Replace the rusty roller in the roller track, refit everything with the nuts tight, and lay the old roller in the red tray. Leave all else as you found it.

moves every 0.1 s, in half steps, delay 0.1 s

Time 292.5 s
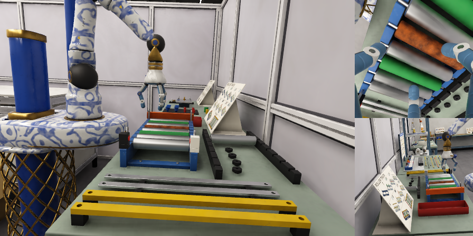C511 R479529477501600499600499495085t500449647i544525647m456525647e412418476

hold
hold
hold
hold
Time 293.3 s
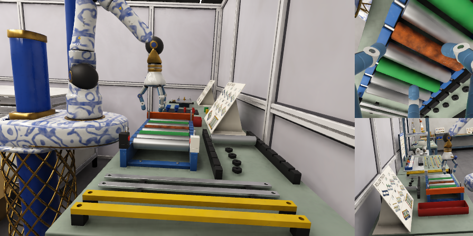C511 R479532478505600500600495495085t500449647i544525647m456525647e413418477

R502544501
R499534502
R499520502
R500506500
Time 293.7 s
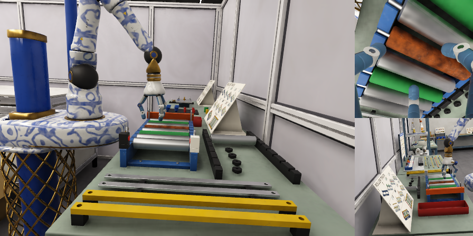C511 R479541478506600499600494495085t500449647i544525647m456525647e420419469

hold
hold
hold
hold
Rt500489500i487493500m513493500
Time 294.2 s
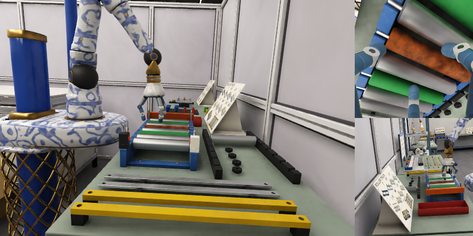C511 R479542478507600499600493495085t500449647i544525647m456525647e421419469

hold
hold
Rm505497499
hold
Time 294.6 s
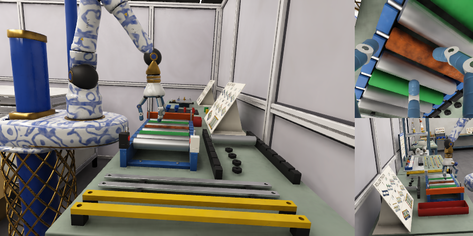C511 R479542478507600499600493495074t500439647i532519647m468519647e421419469

hold
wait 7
R497518501501500498500
R497534503500500494500
R499534502500500494500
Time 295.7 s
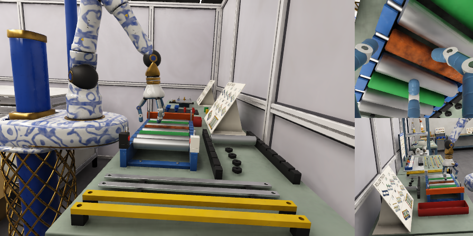C511 R479545478508600500600492495073t500438647i531518647m469518646e422419468

R502526501500500494500
R508514501500500496500
R513504501500500496500
R515500500500500496500
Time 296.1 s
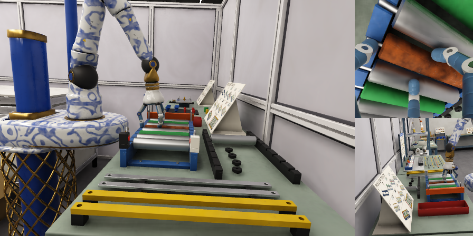C511 R480549478512599499599488495073t500438647i531518647m469518646e427421466

R515500500500500496500
R515502500500500496500
R518502499
R520502499500500496500
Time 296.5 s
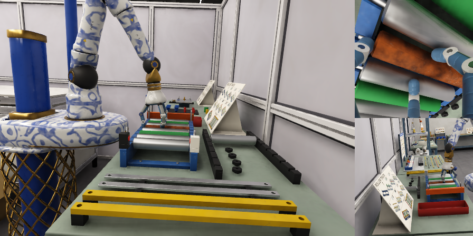C511 R483549478514599499599486495076t500433646i531518647m469518646e428421465

R520502499500500494500t500509502
Rt500517504
Rt500525504
R509502499t500528504
